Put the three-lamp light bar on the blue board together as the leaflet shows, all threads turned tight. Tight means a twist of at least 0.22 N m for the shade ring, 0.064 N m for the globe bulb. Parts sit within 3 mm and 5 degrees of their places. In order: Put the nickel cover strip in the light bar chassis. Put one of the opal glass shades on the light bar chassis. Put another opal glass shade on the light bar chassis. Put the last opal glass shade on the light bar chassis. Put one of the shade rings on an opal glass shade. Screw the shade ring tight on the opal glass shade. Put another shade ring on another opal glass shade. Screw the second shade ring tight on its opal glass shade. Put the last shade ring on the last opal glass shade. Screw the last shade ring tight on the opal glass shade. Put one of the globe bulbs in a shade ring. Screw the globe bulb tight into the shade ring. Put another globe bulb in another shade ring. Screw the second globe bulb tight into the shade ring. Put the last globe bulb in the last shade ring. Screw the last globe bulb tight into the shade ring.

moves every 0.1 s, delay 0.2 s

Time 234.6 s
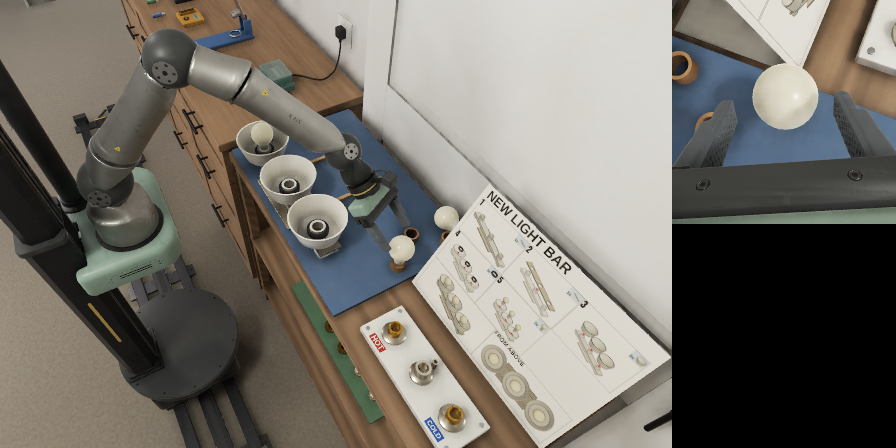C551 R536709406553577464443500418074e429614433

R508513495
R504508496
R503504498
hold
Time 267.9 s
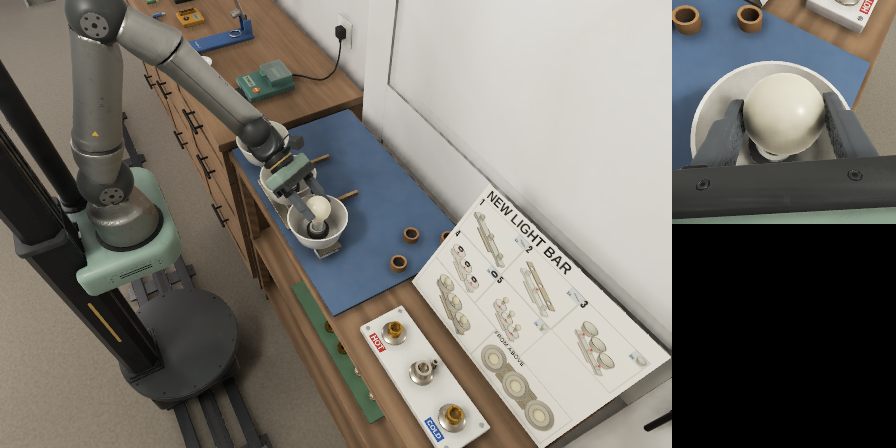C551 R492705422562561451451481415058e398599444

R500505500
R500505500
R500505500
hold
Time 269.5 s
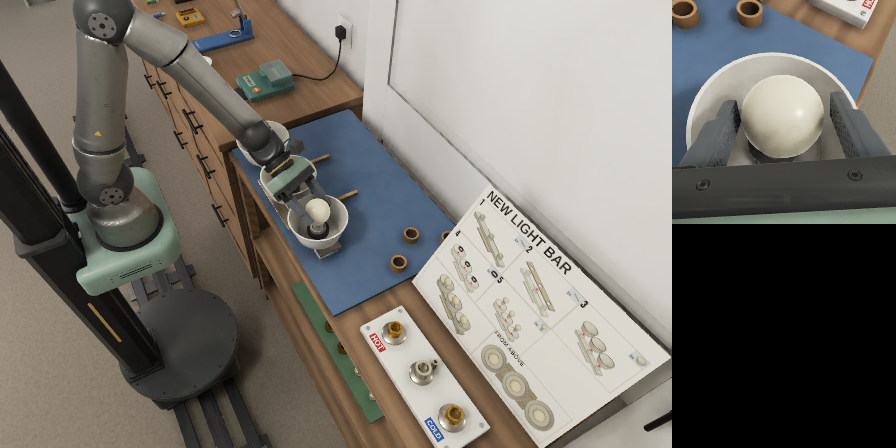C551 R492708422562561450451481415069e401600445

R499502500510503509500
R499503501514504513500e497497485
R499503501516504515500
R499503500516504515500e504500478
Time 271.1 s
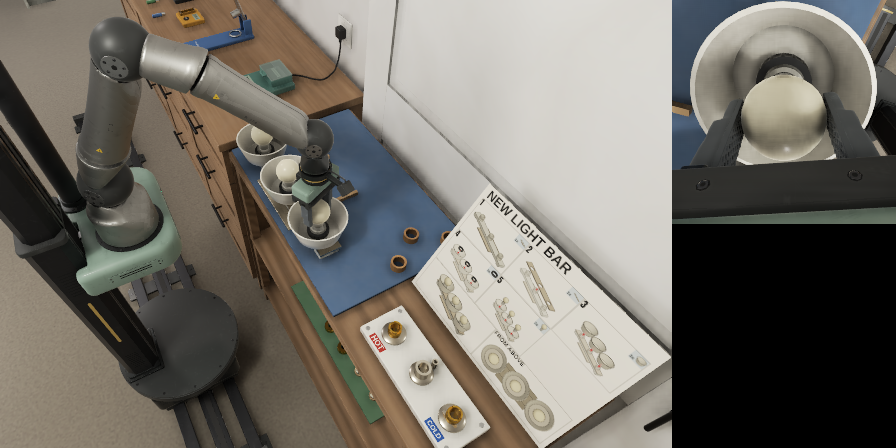C551 R490710424500600500439500421058e413604424

R500501500500524500500
R500501500500537500500
R500501500500548500500
R500501501500552500500
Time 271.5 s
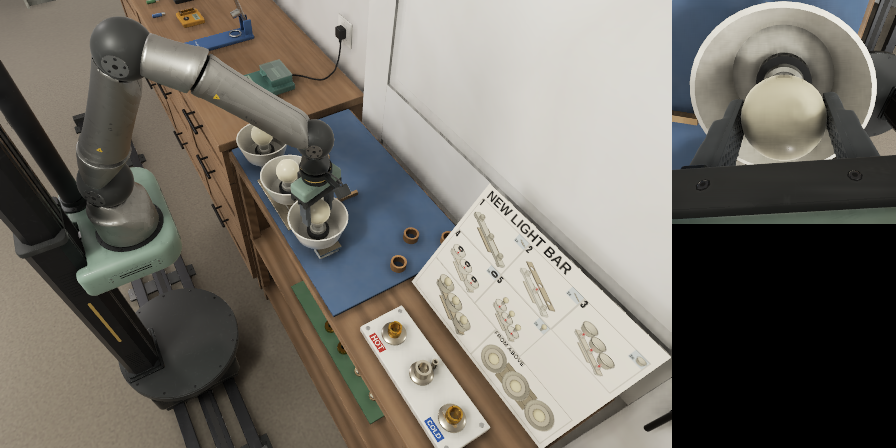C551 R490710424500600500426500433058e413604425

R500501500500553500500
R500501500500552500500
R500501500500552500500
R500501501500553500500
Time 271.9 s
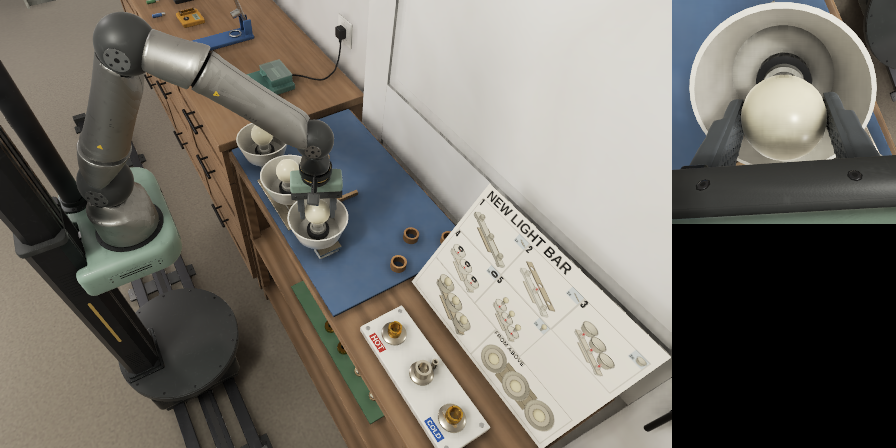C551 R490710424500600500400500504058e413604429

R500501501500553500500
R500501500500552500500
R500501500500552500500
R500501500500553500500
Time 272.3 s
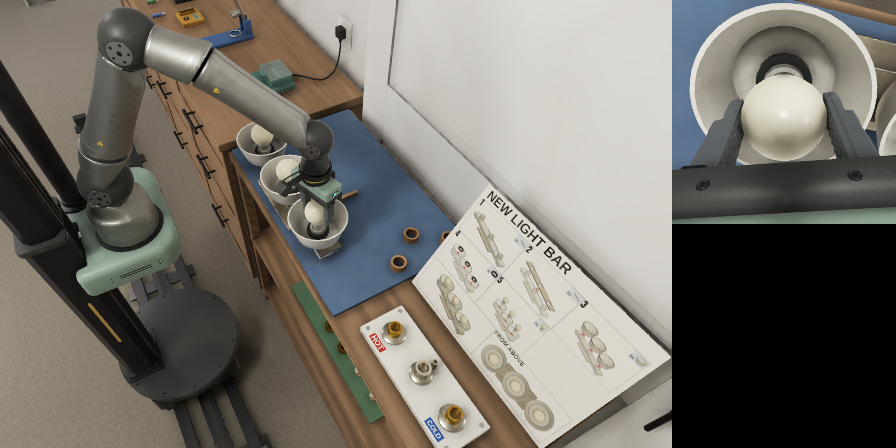C551 R490710424500600500434500575058e414604433

R500501500500553500500
R500501500500552500500
R500501501500552500500
R500501501500553500500
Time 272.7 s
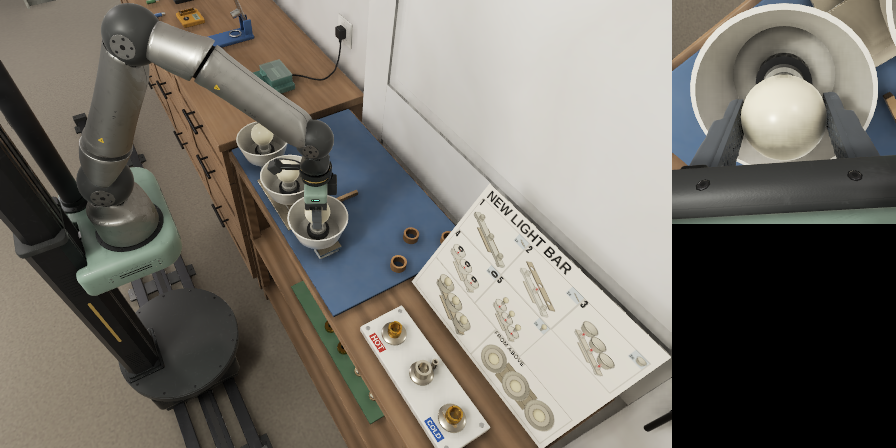C551 R490711424500600500510500600058e414605437

R500501500500553500500
R500501500500552500500
R500501500500552500500
R500501501500553500500
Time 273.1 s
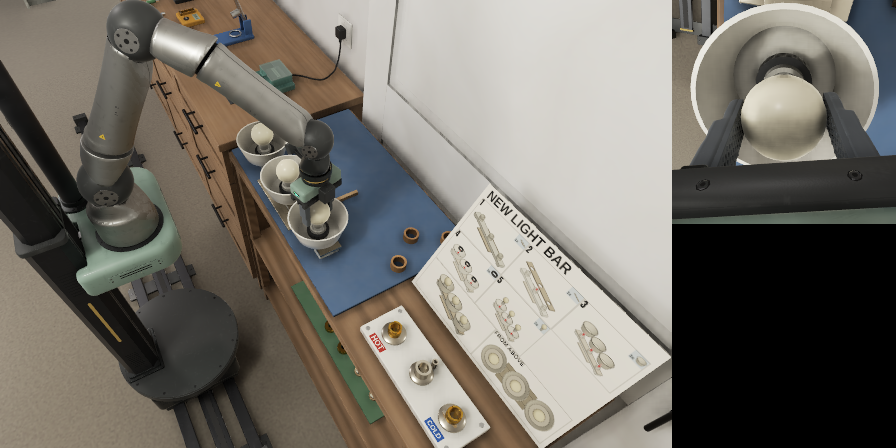C551 R490711424500600500579500561058e415605441

R500501501500553500500
R500501500500552500500
R500501500500550500500
R500501501500537500500
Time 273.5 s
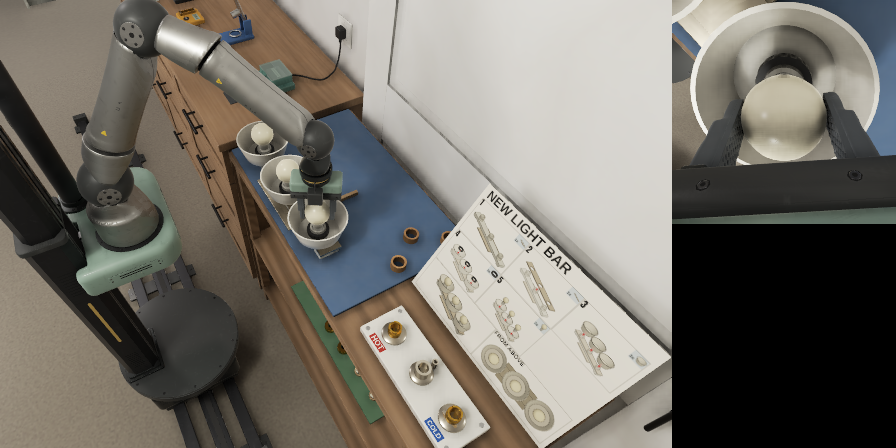C551 R490711424500600500599500485058e415607447

R500501501500521500511
R500501500500510500500
hold
hold
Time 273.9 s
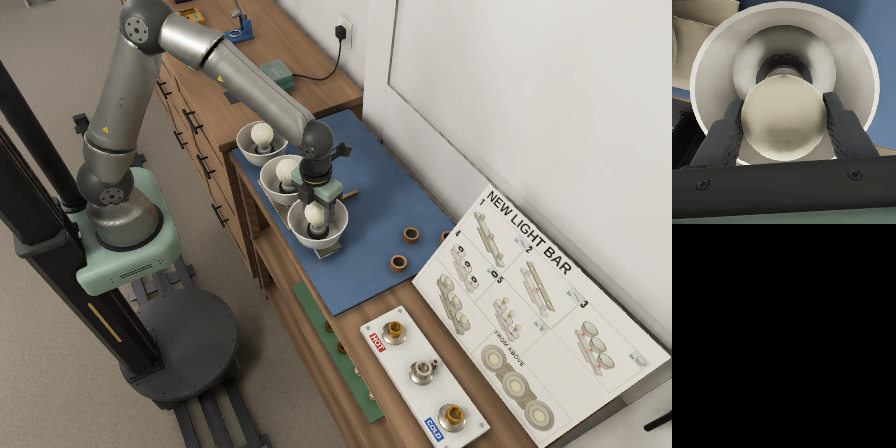C551 R490711424500600500575500434060e416608451

R500500500500498500500
R500500500500488500500
R500500500500475500500
R500500500500462500500
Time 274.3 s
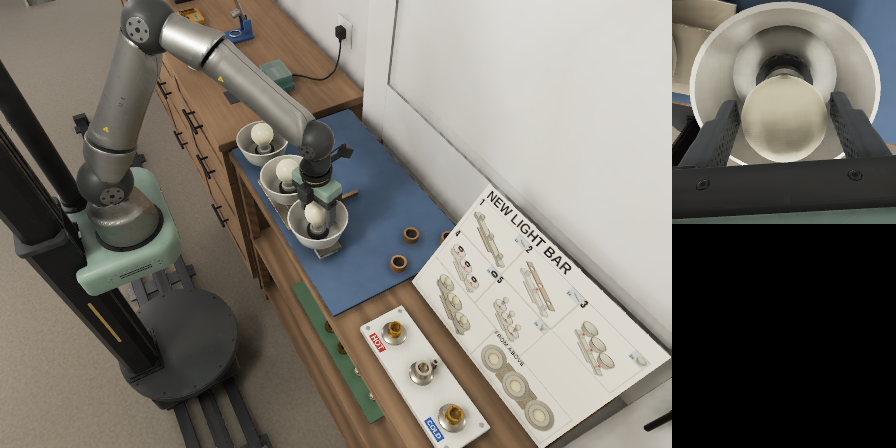C551 R490711424500600500574500433069e416608451

R500500500500452500500
R500499500500448500500
R500499500500447500500
R500500500500447500500
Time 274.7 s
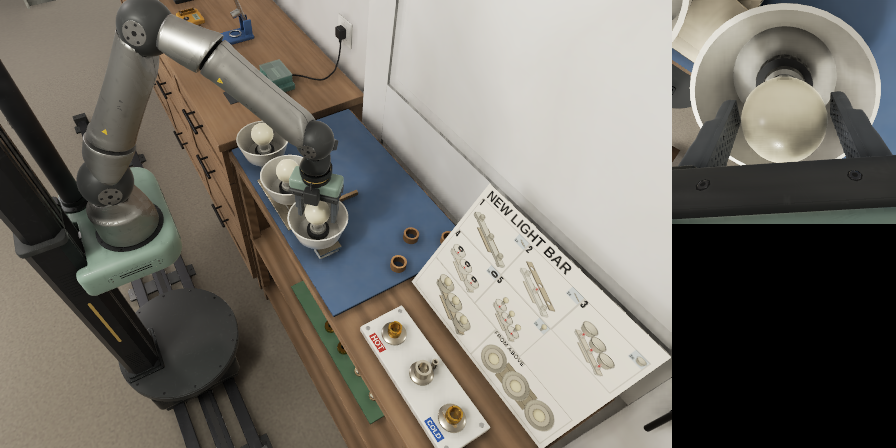C551 R490711424500600500598500481069e416607447

R500500500500447500500
R500500500500446500500
R500500500500446500500
R500500500500447501500
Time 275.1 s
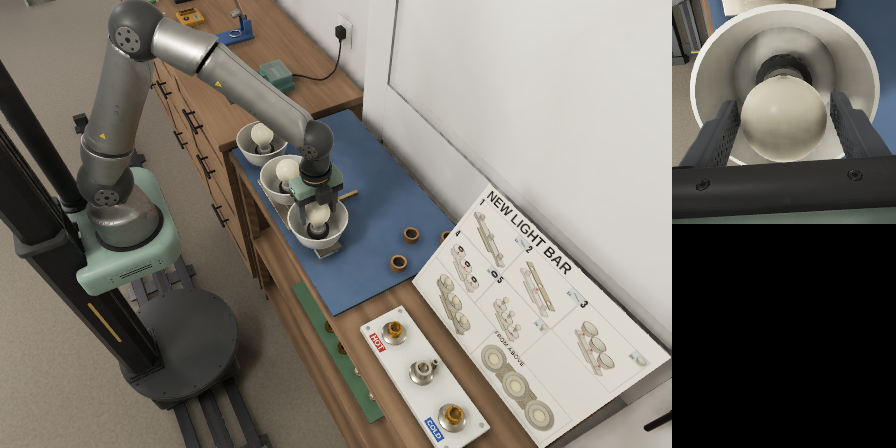C551 R490711424500600500581500559069e415605441

R500500500500447501500
R500500500500447500500
R500500500500447500500
R500500500500446500500
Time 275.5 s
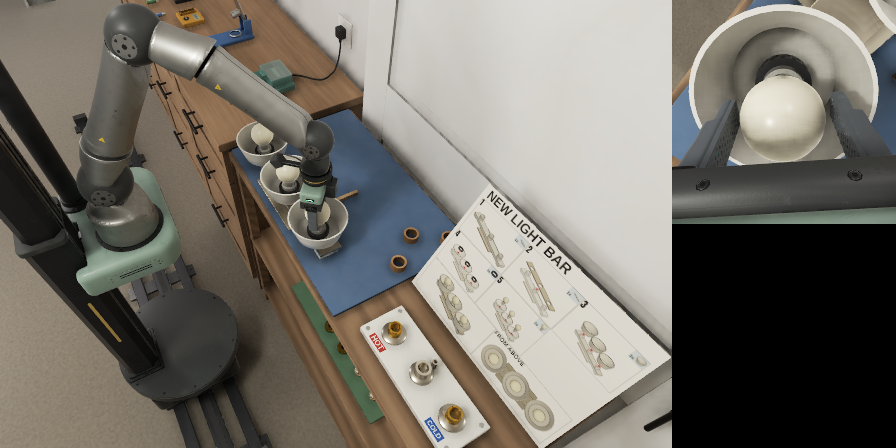C551 R490711424500600500511500599069e414605436

R500500500500446500500
R500500500500447500500
R500500500500447500500
R500500500500447500500
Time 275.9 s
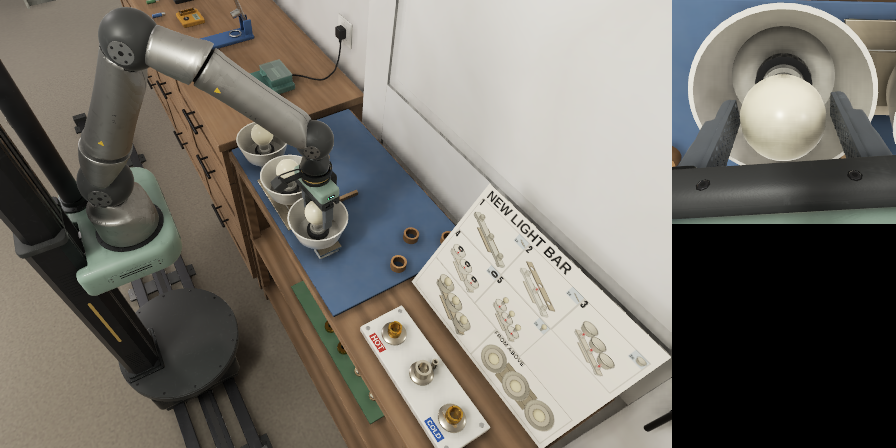C551 R490711424500600500434501575069e414604432

R500500500500449500500
R500500500500462500500
R500500500500478500486
R500500500500490500500
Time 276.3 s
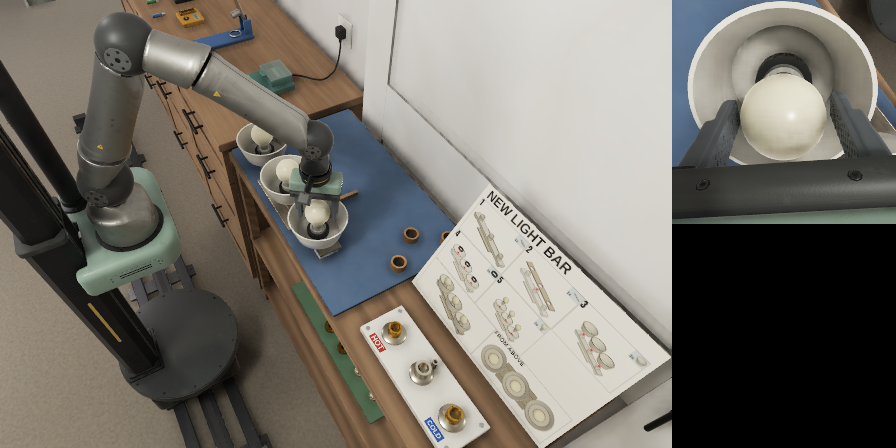C551 R490711424500600500400500504069e413604428

hold
hold
hold
hold
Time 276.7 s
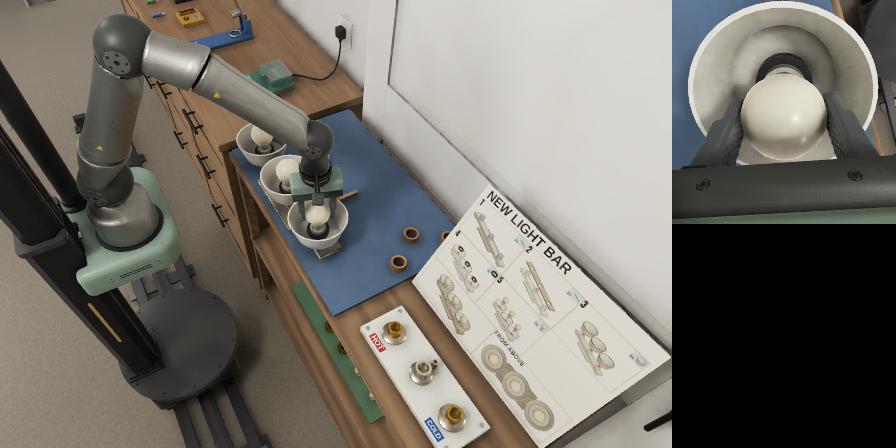C551 R490711424500600500401500483058e413604427

R500501500500513500500
R500501500500527500500
R500501500500540500500
R500501500500549500500
R500501500500553500500
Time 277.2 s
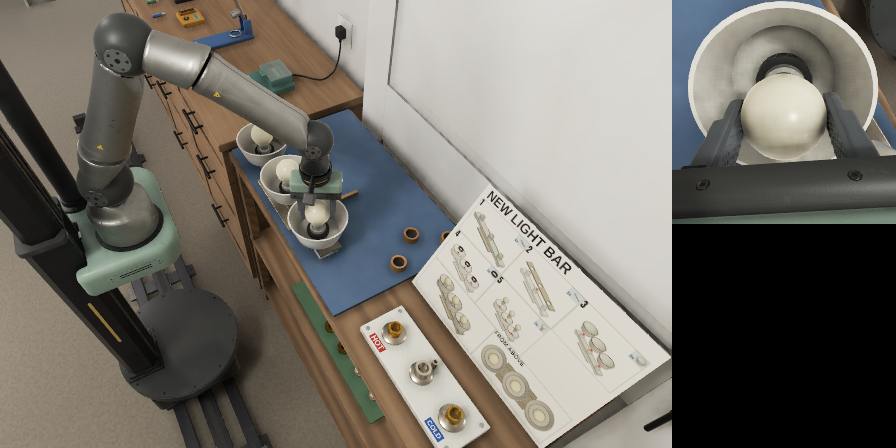C551 R490711424500600500401500511058e413604428

R500501500500553500500
R499501500500553500500
R499501500500554500500
R499501500500554500500
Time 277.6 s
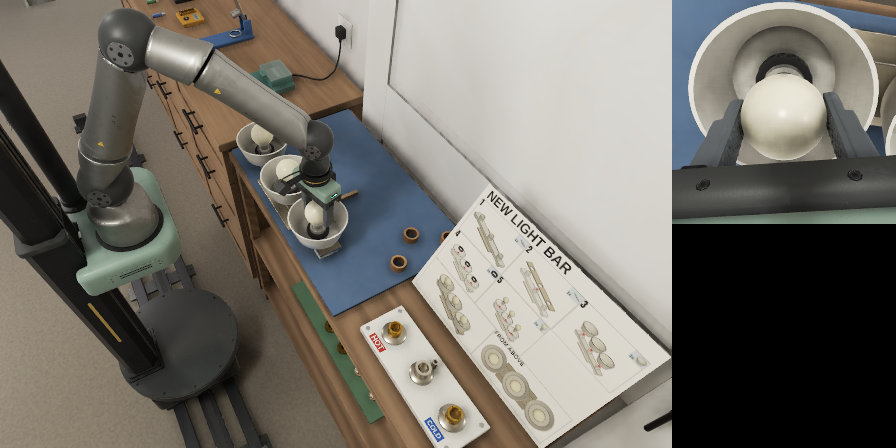C551 R490711424500600500440500580058e414604432

R499501500500553500500
R499501500500553500500
R499501501500554500500
R499501501500554500500e502502514
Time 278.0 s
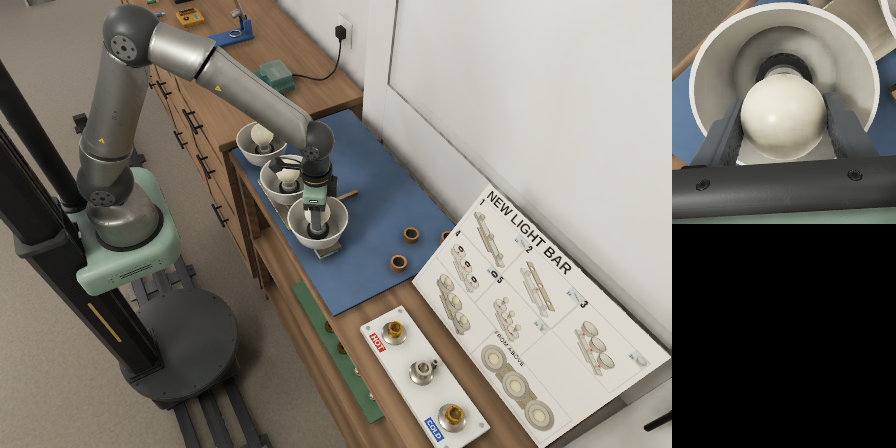C551 R490711423500600500518500598058e414605436

R499501501500553500500
R499501501500553500500
R499501501500553500500
R500501501500553500500
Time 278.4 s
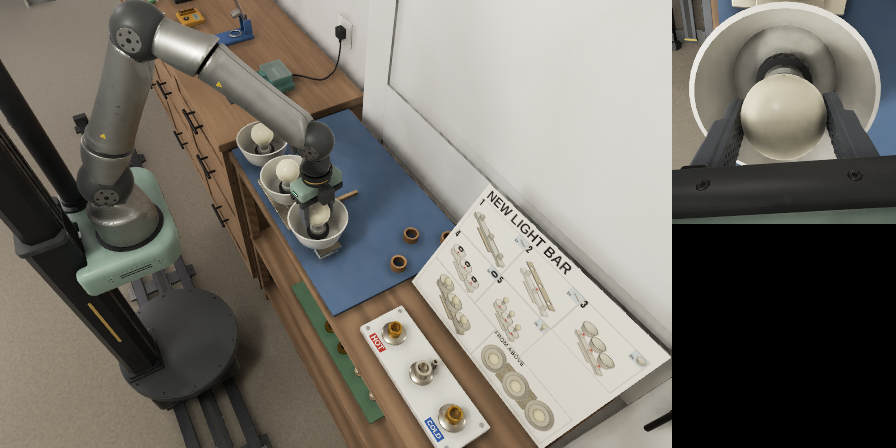C551 R490711423500600500585500553058e415605441

R500501501500553500500
R500501501500554500500
R500501501500551500500
R500501501500536500500
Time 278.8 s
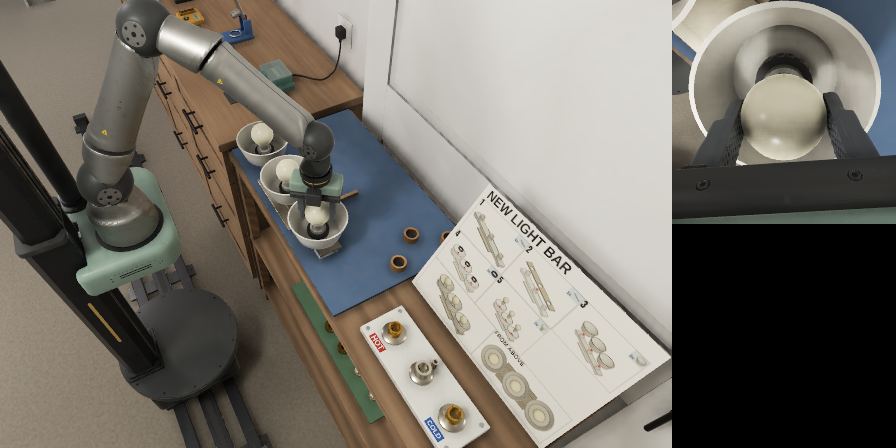C551 R490711423500600500597500474058e416607447

R500501501500520500511
R500501501500508500500
R500501501500502500500
hold
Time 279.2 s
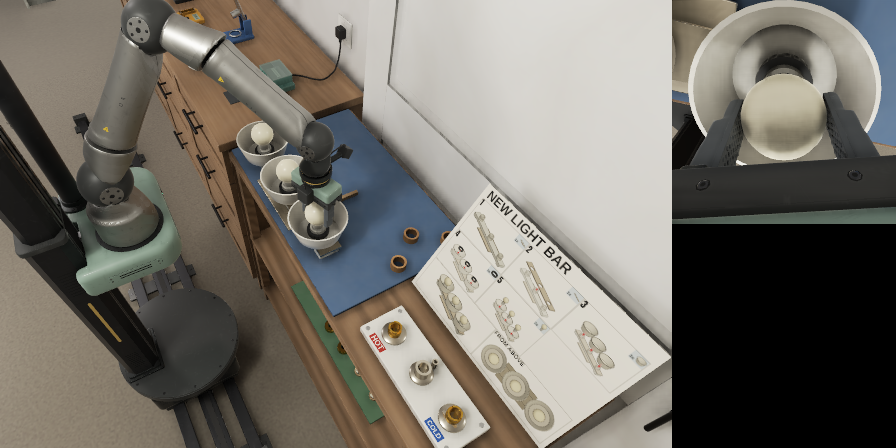C551 R490712424500600500574500433069e417608451

R500500500500498500500
R501500500500488500500
R501499500500476500500
R500499499500463500500
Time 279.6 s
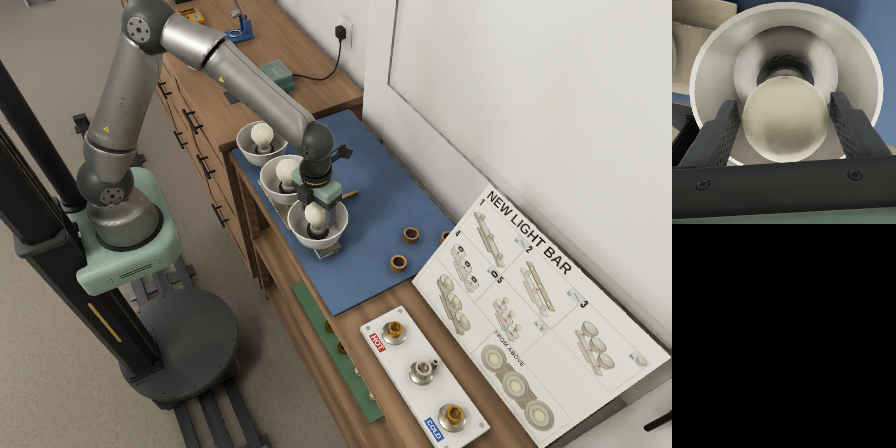C551 R490712424500600500576500435069e417608451

R500500500500454500500
R500500500500451500500
R500500500500450500500
R499500500500449500500
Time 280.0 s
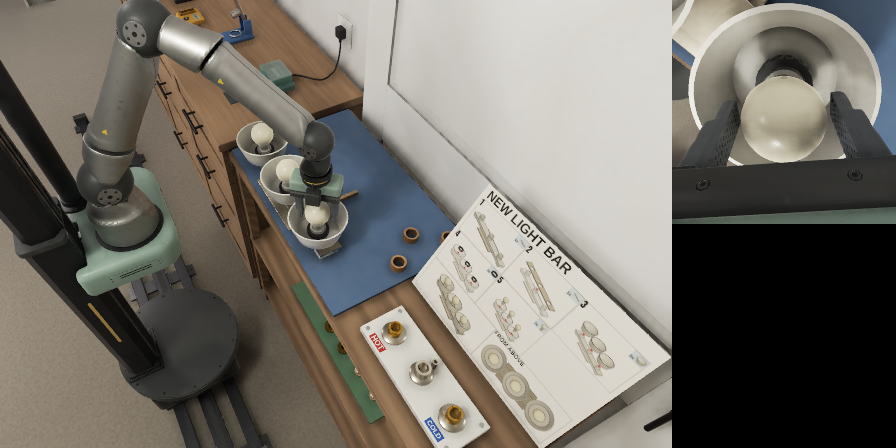C551 R490712424500600500599500489069e416607447

R500500500500450500500
R500500500501450500500
R500500500500450500500
R500500500500450500500
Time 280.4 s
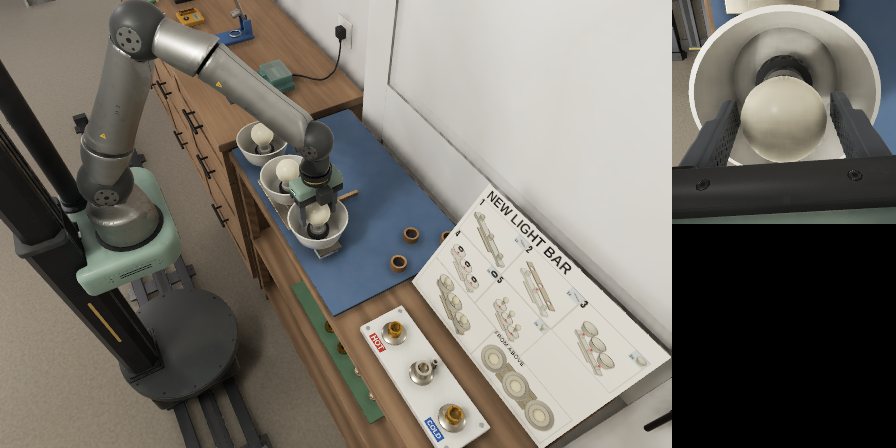C551 R490712424500600500578500562069e415606442

R500500500500449500500
R500500499500450500500
R500500500500450500500
R500500500500450500500
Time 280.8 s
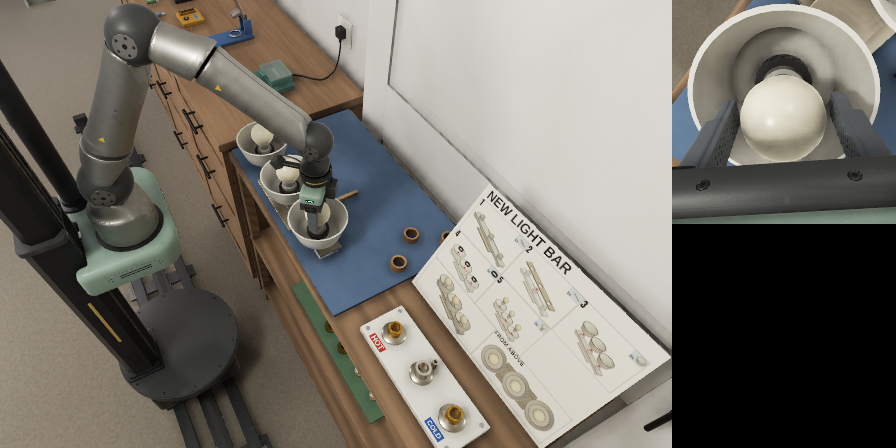C551 R490712424501600500512500599069e415605437

R500500500500450500500
R500500500500450500500
R500500500500450500500
R500500500500450500500
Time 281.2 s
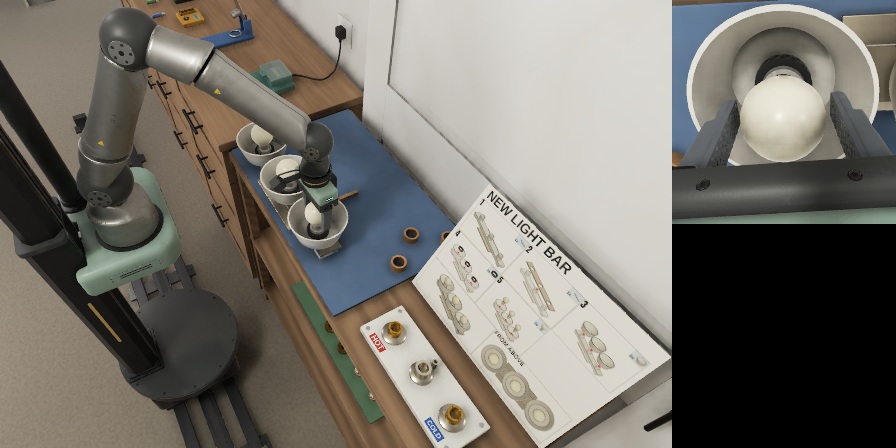C551 R490712424500600500439500579069e414604433

R500500500500449500500
R500500500500450500500
R500500500500453500500
R500500500500466500500
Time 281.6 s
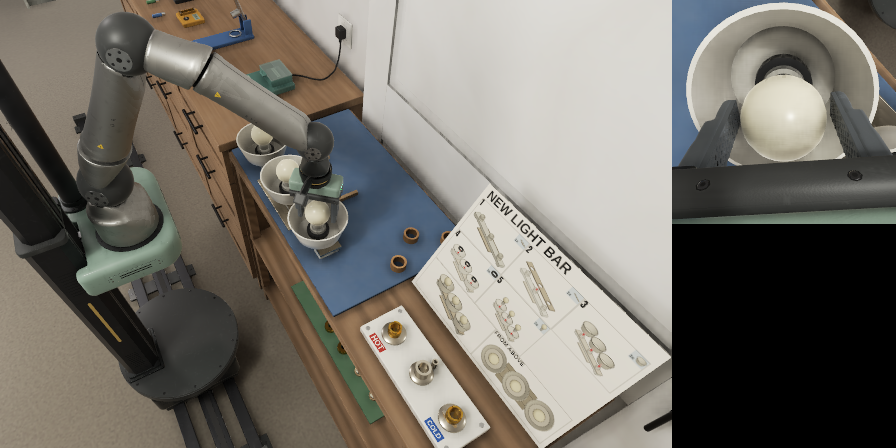C551 R490712424500600500401500514069e414604429

R500500500500481500500
R500500500500492500500
hold
hold
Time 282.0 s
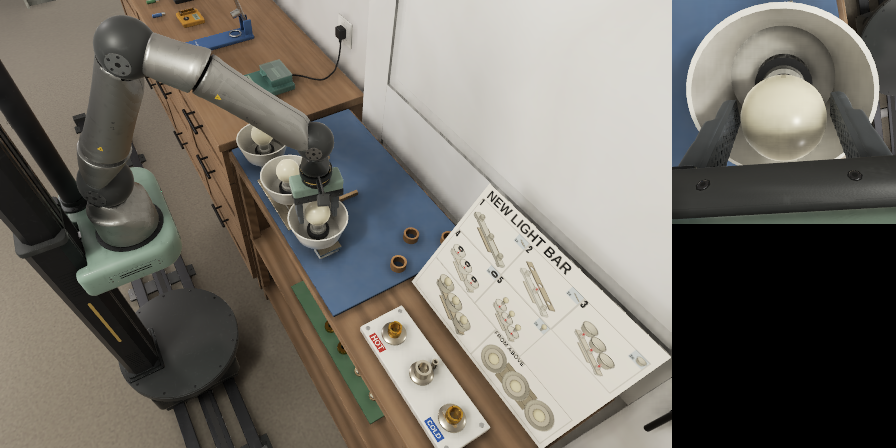C551 R490712424500600500405500470069e414604426

R500500500500500500487
hold
hold
hold
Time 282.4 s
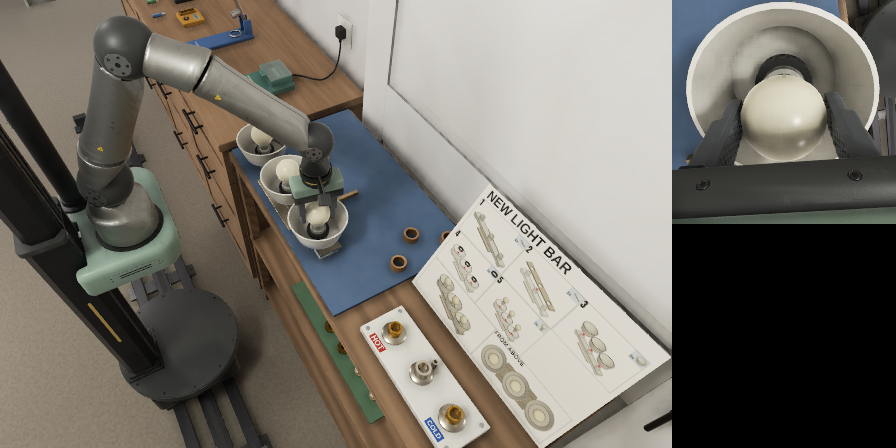C551 R490712424500600500405500469059e414604426

R500500500500502500500
R500500500500512500497
R500500500500524500500
R500500500500536500500
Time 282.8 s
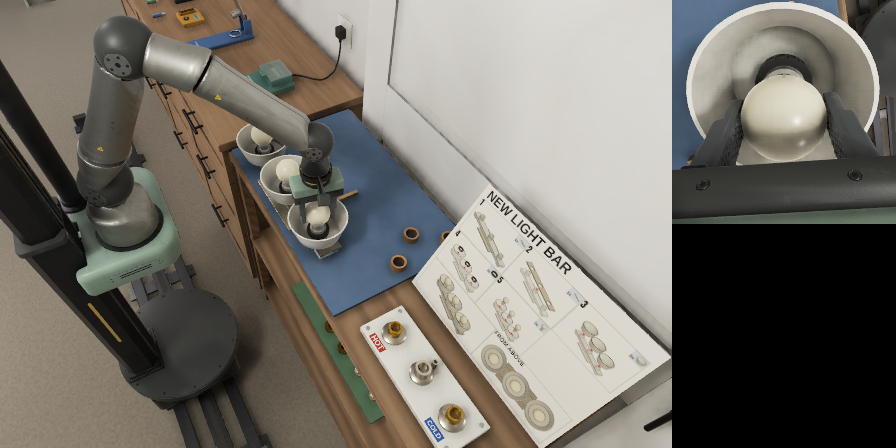C551 R490712424500600500404500473058e414604426

R500500500500546500500
R500500500499549500500
R500500500500549500500
R500500500500550500500
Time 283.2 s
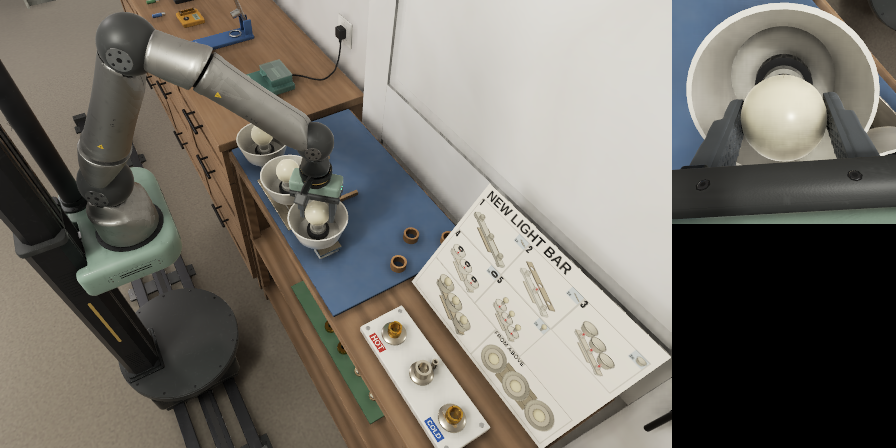C551 R490712424500600500405500532058e414604429

R500500500500550500500
R500500500500549500500
R500500500500550500500
R500500500500550500500
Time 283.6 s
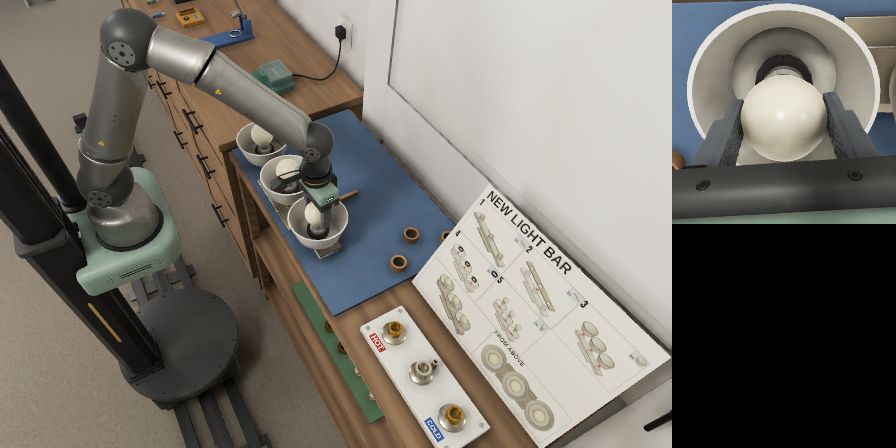C551 R490712424500600500454500589058e414605432

R500500500500549500500
R500500500500549500500
R500500501500550500500
R500500501500550500500
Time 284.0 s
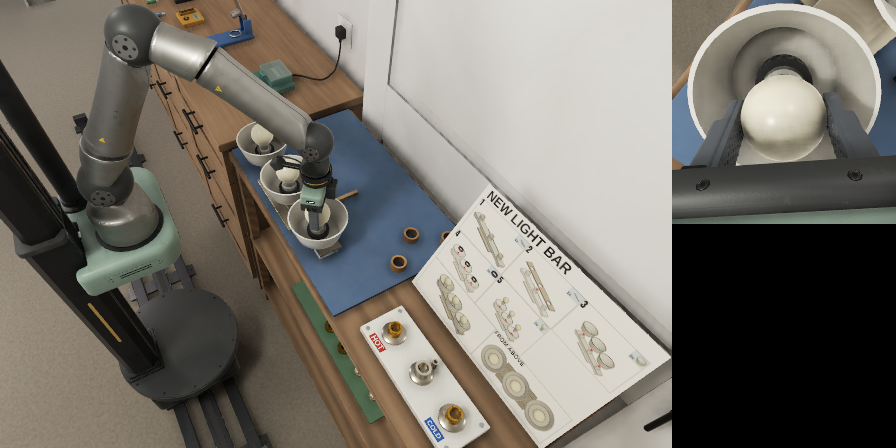C551 R490712424500600500528500596058e415605436

R500500501500550500500
R500500500500550500500e502503515
R500500500500549500500
R500500501500549500500
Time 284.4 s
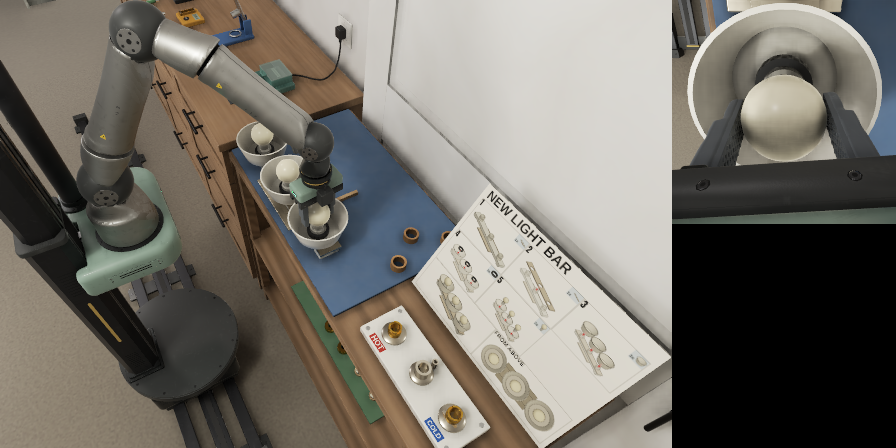C551 R490712424500600500587500549058e415606441

R500500501500548500500
R500500501500539500500
R500500501500530500500
R500500501500524500500
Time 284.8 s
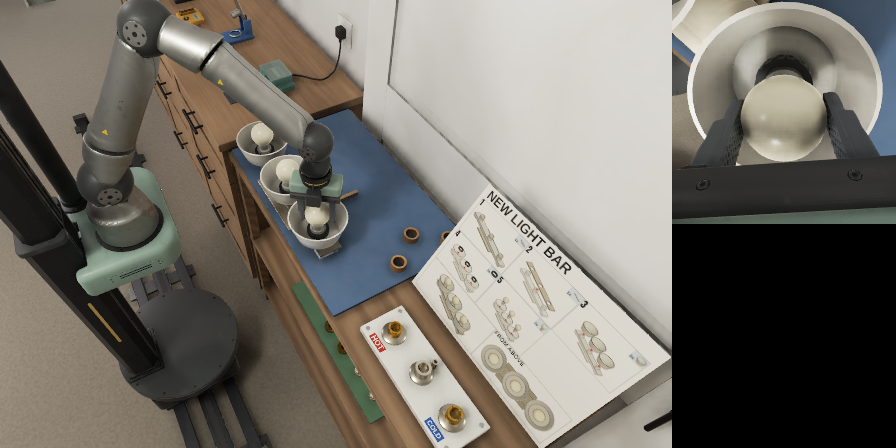C551 R490712424500600500597500478058e416607447

R500500500500520500500
R499501499500517500500
R499501499500514500500
R499501499500513500500
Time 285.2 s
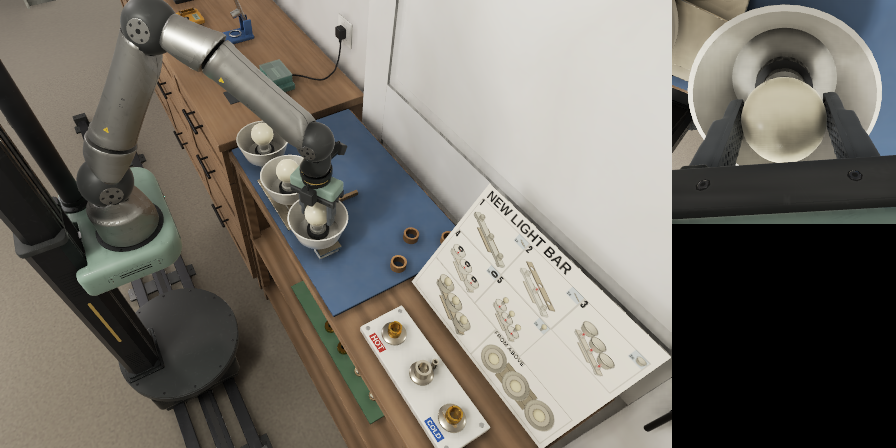C551 R490712424500600500585500447059e417608450

R499501500500512500500
R499500500500508500500
R499500500500504500500
hold
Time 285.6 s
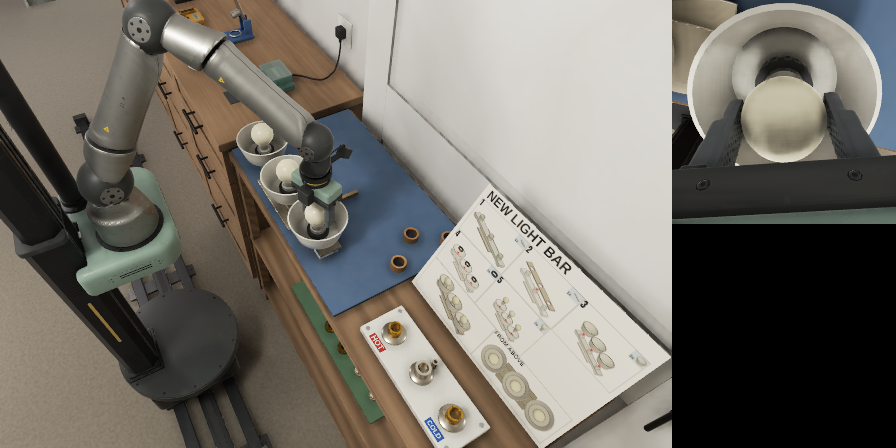C551 R490712424500600500575500434059e417608451

hold
R500500500500501500516
hold
hold
